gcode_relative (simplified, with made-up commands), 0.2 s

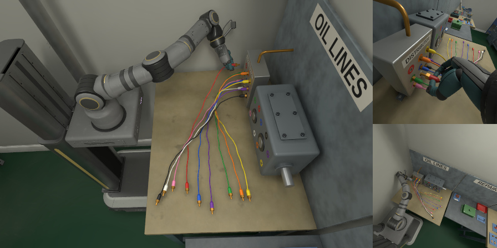R 602 200 139, 51 10 -85, -4 -99 -14, 2, tips 15 28 89, 16 48 91, 5 38 53. Base. Camera 431 -516 810, -5 54 -84, 100 -1 -7

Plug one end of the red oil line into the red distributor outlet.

G91 G1 X1.1 Y-0.3 Z-0.5 A0.1 B0.1 C-0.1 S0.0
M100 (thumb) 0.5 1.2 -0.3
M100 (index) 0.5 -1.1 -0.6
